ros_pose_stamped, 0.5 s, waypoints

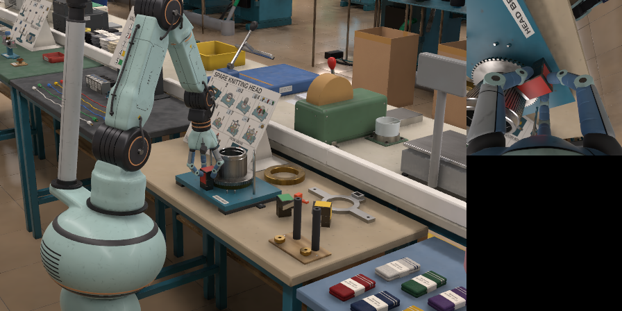R 316 110 84, 6 0 -100, -45 89 -3, 30, tips 0 -29 146, 11 7 140, -24 14 146. Base. Camera -891 -1615 937, 57 74 -35, 79 -61 0
pose: {position: {x: 0.3156, y: 0.1103, z: 0.0843}, orientation: {x: -0.233, y: 0.972, z: -0.007, w: 0.027}}
gripper: {position: 0.0302}
thumb: {thumb_x: 0.0000, thumb_y: -0.0285, thumb_z: 0.1459}
index: {index_x: 0.0107, index_y: 0.0068, index_z: 0.1404}
middle: {middle_x: -0.0242, middle_y: 0.0144, middle_z: 0.1456}
base: {forward: 0.0000, left: 0.0000, turn_left: 0.000}

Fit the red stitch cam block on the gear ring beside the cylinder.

pose: {position: {x: 0.3156, y: 0.1103, z: 0.0814}, orientation: {x: -0.233, y: 0.972, z: -0.007, w: 0.029}}
gripper: {position: 0.0380}
thumb: {thumb_x: 0.0000, thumb_y: -0.0334, thumb_z: 0.1459}
index: {index_x: 0.0151, index_y: 0.0089, index_z: 0.1404}
middle: {middle_x: -0.0284, middle_y: 0.0165, middle_z: 0.1457}
